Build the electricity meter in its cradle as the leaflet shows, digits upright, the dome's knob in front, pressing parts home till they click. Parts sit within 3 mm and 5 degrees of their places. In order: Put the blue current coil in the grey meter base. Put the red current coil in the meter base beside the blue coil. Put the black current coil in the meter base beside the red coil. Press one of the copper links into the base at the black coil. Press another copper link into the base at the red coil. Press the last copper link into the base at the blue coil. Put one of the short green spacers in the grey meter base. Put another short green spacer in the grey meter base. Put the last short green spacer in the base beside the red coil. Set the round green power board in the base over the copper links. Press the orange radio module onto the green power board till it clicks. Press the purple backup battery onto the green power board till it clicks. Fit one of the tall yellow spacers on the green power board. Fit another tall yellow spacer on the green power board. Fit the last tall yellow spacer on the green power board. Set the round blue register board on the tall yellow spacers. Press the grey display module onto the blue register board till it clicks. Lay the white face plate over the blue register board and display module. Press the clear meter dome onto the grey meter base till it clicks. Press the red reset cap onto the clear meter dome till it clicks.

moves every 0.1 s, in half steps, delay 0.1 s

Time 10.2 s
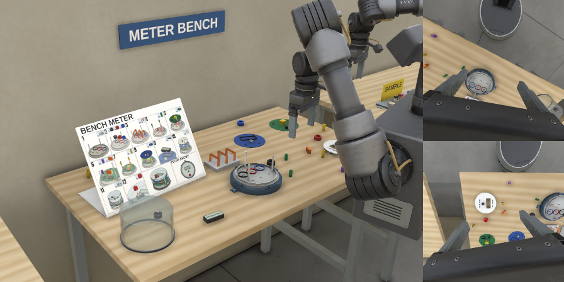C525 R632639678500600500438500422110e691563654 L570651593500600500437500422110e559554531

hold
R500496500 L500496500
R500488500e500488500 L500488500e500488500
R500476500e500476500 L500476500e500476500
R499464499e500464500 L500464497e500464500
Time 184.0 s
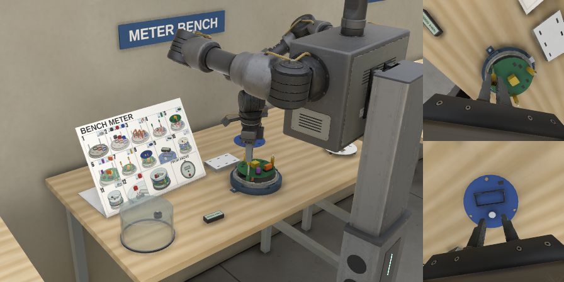C525 R545710711500600500595500530034e592600713 L533691617501600500522499597012e482592604

L500544500
R500500500500502500500 L500538500
L500526500
L500514500
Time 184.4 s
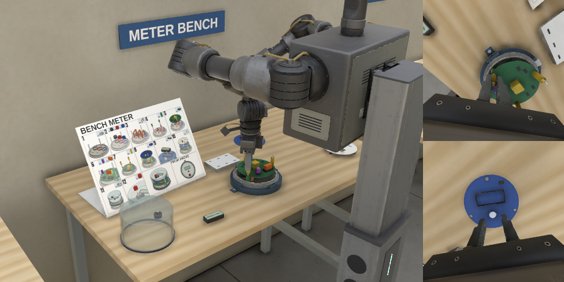C525 R544710710500600500596500529034e592601713 L533700617501600500522500597012e482600604

hold
L501504498
hold
hold
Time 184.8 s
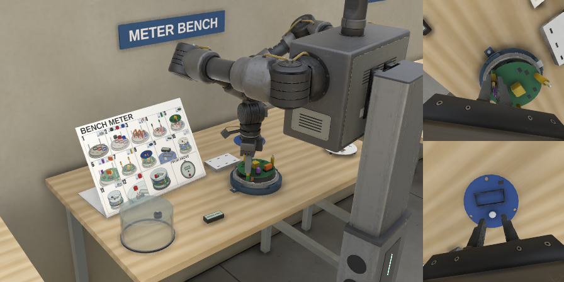C525 R545710710500600500596500529034e592601713 L533701617500600501522499597012e482600604

L501504498500500500510
hold
hold
hold
hold
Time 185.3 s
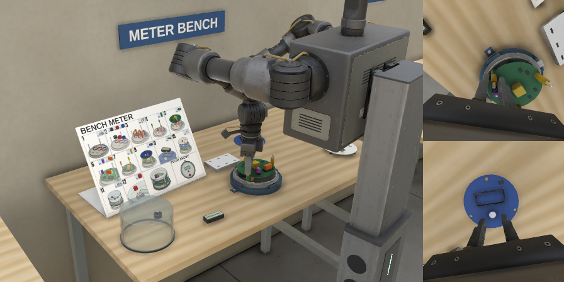C525 R545710710500600500596500529034e592601713 L533701617500600501522499597022e482600604

hold
R500504500 L500498500
R499514502500498500500
R497524500
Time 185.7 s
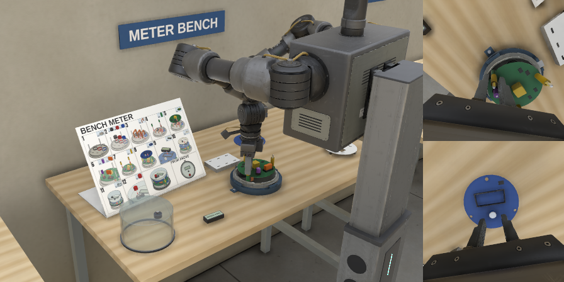C525 R544711711500600500596500530034e591602713 L533701617500600501522499597022e482600604

R496534502e496536495
R497534500e501538496
R500526500 L500500500
R500512500
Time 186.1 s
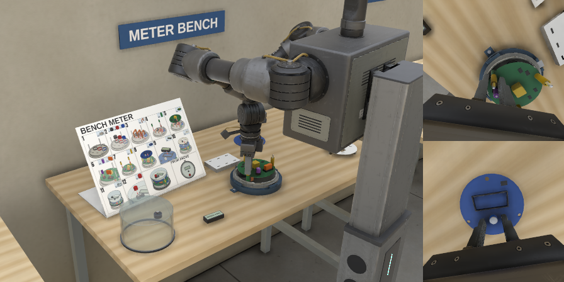C525 R544717711500600500595500530034e591608711 L533701617500600501522499597022e482600604

hold
R500500500
R500500500499498502466
hold
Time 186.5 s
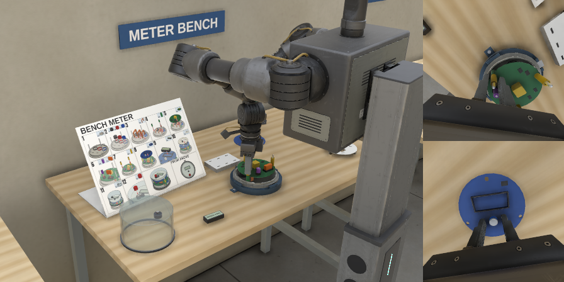C525 R544718711500600500595500530034e591608711 L533701617500600501522499597022e482600604

R500500500500500500500
hold
hold
hold
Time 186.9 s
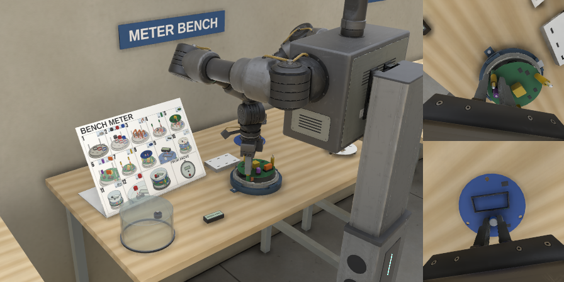C525 R544718711500600500595500530016e591608711 L533701617500600501522499597022e482600604

hold
hold
R500490500 L500488500
R501480498 L498474499e503472502
R501464486 L496454495500496500500e497452500
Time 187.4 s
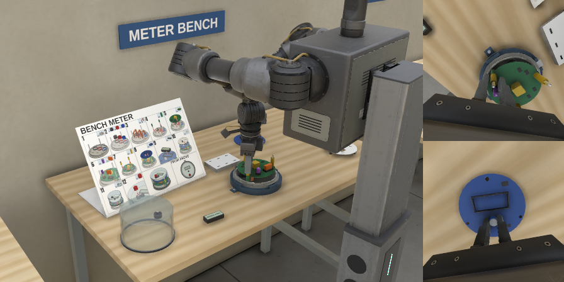C525 R544716711500600500595500530016e591607712 L533699617500600501522499598022e482598604

R502454468500498500500 L491442486500488500500
R501450443500494500500 L477444467500474500500
R498452420500492500500 L462460451500462500520
R500456404498490499500 L451492432500458500500
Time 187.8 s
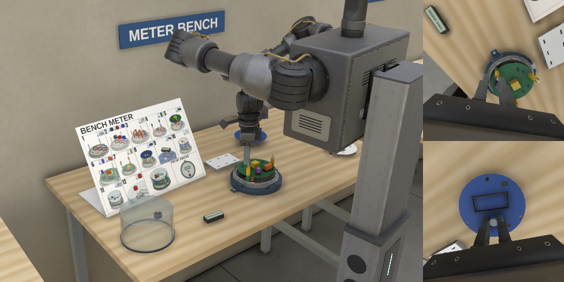C525 R544707700499600500594501534016e592601713 L528688611500600501505499600022e477588599

R499456399498490499500 L445522420498460499500
R499458399498490499500 L444544415498462499500
R499458399500492500500e455474476 L443550416500464500500e443546416
R502458398500492500500 L444554415499464502500e449550408
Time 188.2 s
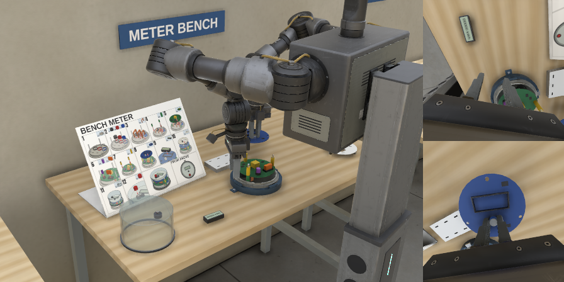C525 R544698679499600500592501540016e586596710 L517695594501600501477499597042e465596583

R502458398498490499500 L446552416499464502500e448564384
R501458397498490499500 L449550418500466500500e454566366
R501462397501488498500 L451550422500470500500e462554365
R499466396500486500500 L462536441500478500500e480540391
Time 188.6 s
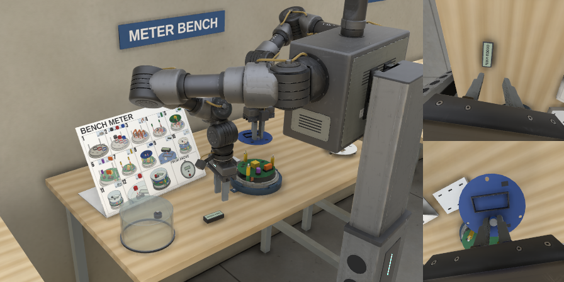C525 R544689657500600500588500547016e574590701 L506706577500600500454500589042e455608556

R502476396500480500500 L476522462500484500500e494534420
R502488396498476499500 L489510481e498520456
R503496401498474499500 Le501506486
R502506416500476500500 L500500503499500502500
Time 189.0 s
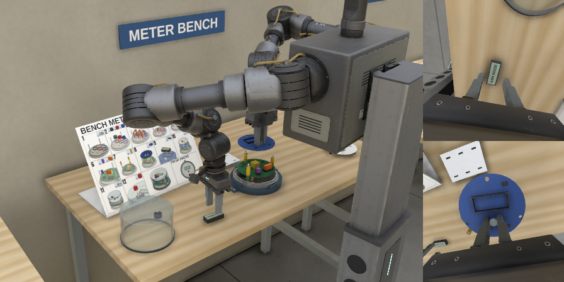C525 R545686635500600500580500560016e561589687 L502709572500600500447500585042e454612545

R500514437500482500500
R501516463500490500500
R501514483499494502500
hold
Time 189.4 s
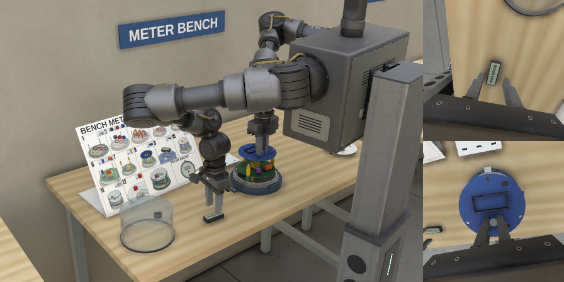C525 R544689626500600500574500568016e555592679 L502709572500600500447500585042e454612546

hold
hold
R500500500
hold
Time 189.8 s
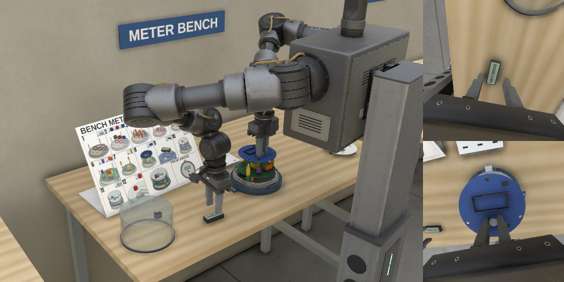C525 R544689626500600500573501568016e555592679 L502709572500600500447500585042e454612546

R500502500500502500500
R500506503
R500512503501502498500
R500514500
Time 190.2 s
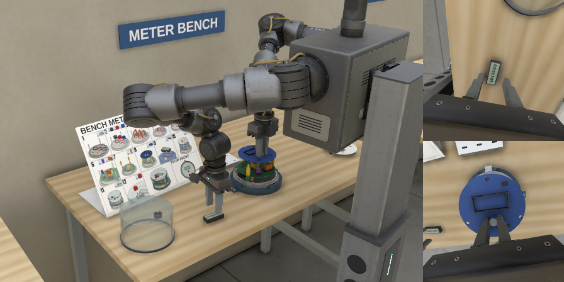C525 R544690626500600500574500567016e555594679 L502709572500600500447500585042e454612546

R500516500
R500518500
R500516500
R500516500
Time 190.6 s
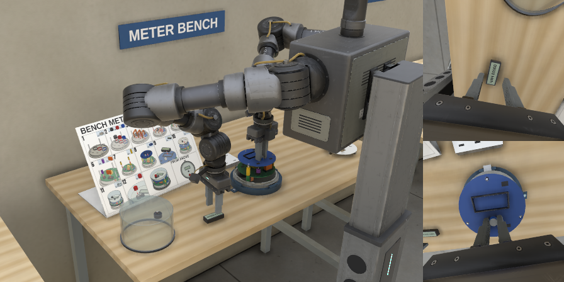C525 R544694626501600500574500567016e555597679 L502709572500600500447500585042e454612546

R500512500
R500508500
hold
hold
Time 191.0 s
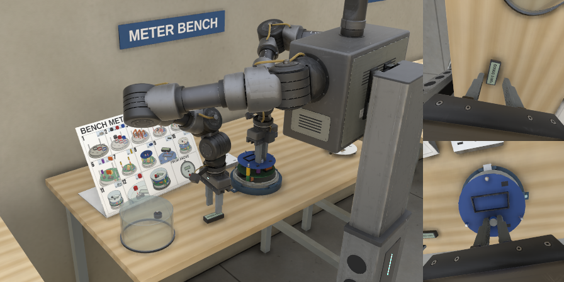C525 R544696626500600500574500567016e555598679 L502709572500600500447500585042e454612546

R502504501500500500511
hold
hold
hold
L500504500
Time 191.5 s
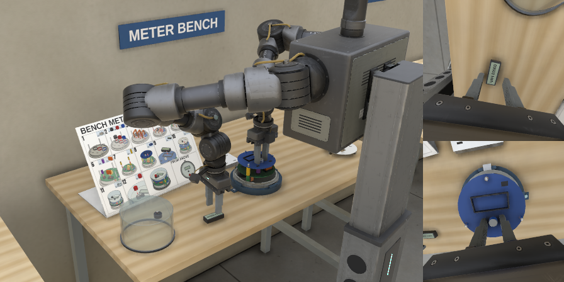C525 R544696626500600500574500567027e555599679 L502709572500600500447500585042e454612546

L500514497
L500526497501498498500
L500534497
L501532498
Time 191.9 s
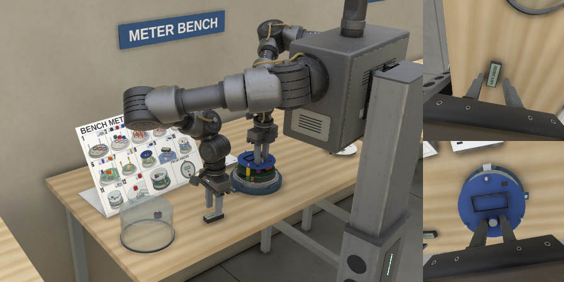C525 R544696626500600500574500567027e555599679 L502713572501600500447500585042e455616544

L500524500
L500514503
hold
hold
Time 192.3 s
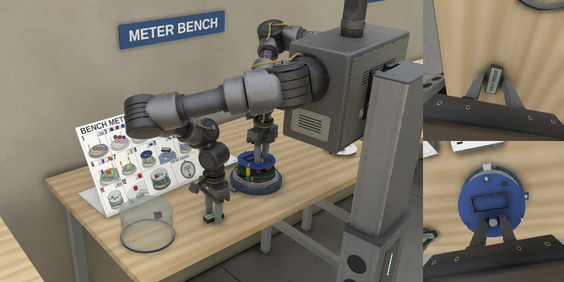C525 R544696626500600500574500567027e555598679 L502718572501600500446500584042e455619543

L501500498500500500460
L500500500500500500460
L500500500500500500460
L500498500500500500461
hold
